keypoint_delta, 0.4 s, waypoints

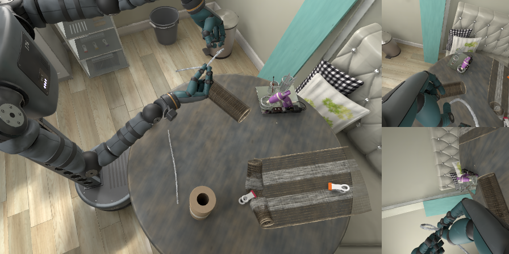R 51 530 477, 40 -50 76, 82 56 -6, 0, tips 15 35 126, 24 48 125, 7 51 126, -10 43 56, -22 41 51. L 86 514 551, 20 72 -66, -58 -46 -67, 10, tips 17 -29 107, 17 -65 108, 7 -43 74, -10 -41 66, -22 -39 59. Camera 1595, 0 89 46, 100 0 0

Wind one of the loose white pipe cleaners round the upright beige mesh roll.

R512501463539491470536495468t501519493i498493498m499493496r500499500l500500500 L479472446486538539495530549t500501500i500500500m500499500r500500500l501500499
